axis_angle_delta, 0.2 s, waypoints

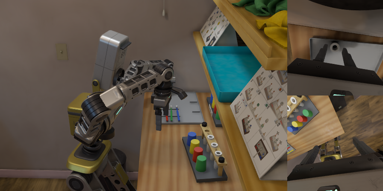R 368 -167 1230, 0 0 -100, 0 -100 0, 110. L 172 796 890, -3 17 -98, 99 17 0, 47. Base. Camera 633 -1291 1932, -26 85 -46, 96 29 -1

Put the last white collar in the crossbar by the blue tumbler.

right position: 0.0 0.0 0.0
left position: 0.1 0.0 -1.4
base: 0.0 0.0 0.0
